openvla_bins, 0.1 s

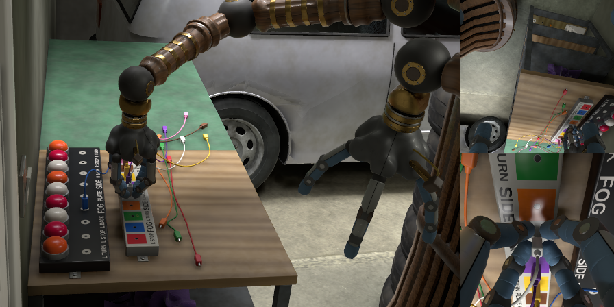R -247 88 1746, -11 88 47, -83 -34 44, 16, tips 0 -18 179, 17 0 179, 1 18 179, -18 -1 179. L 231 96 1199, -18 80 57, -36 49 -79, 195, tips 0 110 179, 110 0 179, 0 -110 179, -110 0 179. Base. Camera 885, 10 -90 -42

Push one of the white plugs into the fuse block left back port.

128 129 129 128 128 128 2 128 128 128 128 128 128 127 127 128 128 129 129 128 128 128 128 128 128 255 128 128 128 128 128 128 128 128 128 128 128 128 128 128 128
